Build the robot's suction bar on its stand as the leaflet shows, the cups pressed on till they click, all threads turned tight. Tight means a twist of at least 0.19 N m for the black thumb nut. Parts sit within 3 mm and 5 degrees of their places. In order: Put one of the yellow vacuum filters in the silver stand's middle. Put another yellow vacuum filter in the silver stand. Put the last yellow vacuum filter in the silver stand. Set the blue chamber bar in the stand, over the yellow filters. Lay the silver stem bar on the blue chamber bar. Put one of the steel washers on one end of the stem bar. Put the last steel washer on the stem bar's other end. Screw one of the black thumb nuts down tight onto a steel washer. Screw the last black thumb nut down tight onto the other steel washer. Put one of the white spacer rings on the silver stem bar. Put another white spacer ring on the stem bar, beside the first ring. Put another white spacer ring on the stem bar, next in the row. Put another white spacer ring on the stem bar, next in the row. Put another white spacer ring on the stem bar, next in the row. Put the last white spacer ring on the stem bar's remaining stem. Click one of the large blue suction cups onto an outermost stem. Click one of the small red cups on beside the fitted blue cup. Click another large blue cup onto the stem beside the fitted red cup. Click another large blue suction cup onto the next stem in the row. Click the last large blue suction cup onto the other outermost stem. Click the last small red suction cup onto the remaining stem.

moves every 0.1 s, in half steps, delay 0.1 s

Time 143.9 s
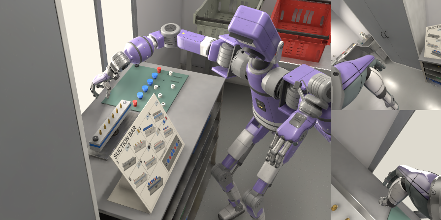C538 R424778626500600500401500514036t515521625i523572626m506572625r490540566e508719669 L592705456500600500579500562096t515512623i521394624m504394625r487393622e653718475

B496495462
B494493448
B493492440
B493492438
B493492443
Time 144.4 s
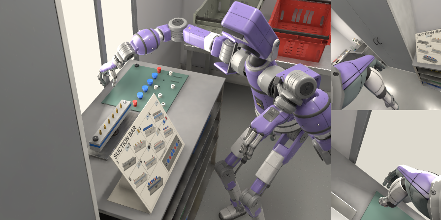C538 R430778658500600500404500528036t515521625i523572626m506572625r490540566e519719688 L572705465500600500587500550096t515512623i521394624m504394625r487393622e634718475

B495494455
B497496473
hold
hold
hold
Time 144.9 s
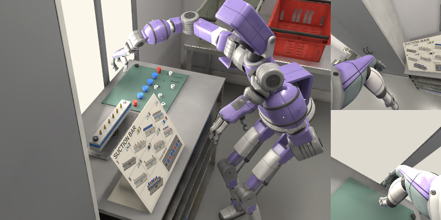C538 R440778687500600499409500541036t515521625i523572626m506572625r490540566e533719704 L554705476500600500593500537096t515512623i521394624m504394625r487393622e617718477

hold
hold
R505502521500502500500t500499500i500501500m500501500
R512504542500504500500
R520508567500506500500
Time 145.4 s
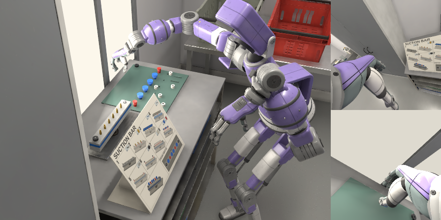C538 R440778687500600500409500541036t515521625i523573626m506573625r490540566e533719704 L554705476500600500593500538096t515512623i521394624m504394625r487393622e618718477

R526510586500510500500
R529512600500512500500
R530512602500510500500
R530514605500510500500
R532514606500512500500
